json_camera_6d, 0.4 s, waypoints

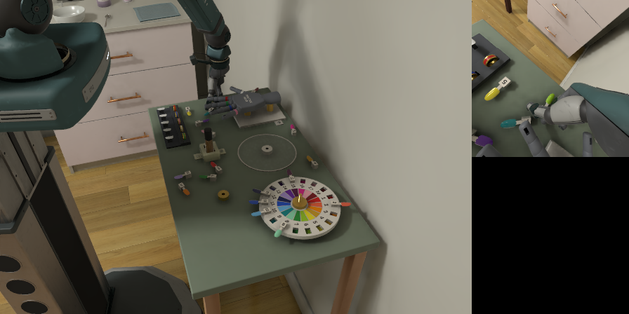R -54 -169 1315, 17 98 8, -17 -5 98, 0, tips 58 43 117, 20 41 120, 6 32 81. Base. Camera 1517, -2 -77 -64
{"arm": {"position": [-0.054, -0.169, 1.315], "rotation": [-0.972, 0.177, -0.154, -0.166, -0.052, 0.985], "gripper": 0.000, "thumb": [0.058, 0.043, 0.117], "index": [0.020, 0.041, 0.120], "middle": [0.006, 0.032, 0.081]}, "base": [0.000, 0.000, 0.000]}

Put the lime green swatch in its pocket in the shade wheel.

{"arm": {"position": [-0.054, -0.180, 1.311], "rotation": [-0.972, 0.171, -0.161, -0.170, -0.040, 0.985], "gripper": 0.000, "thumb": [0.056, 0.044, 0.116], "index": [0.020, 0.040, 0.120], "middle": [0.005, 0.032, 0.081]}, "base": [0.000, 0.000, 0.000]}
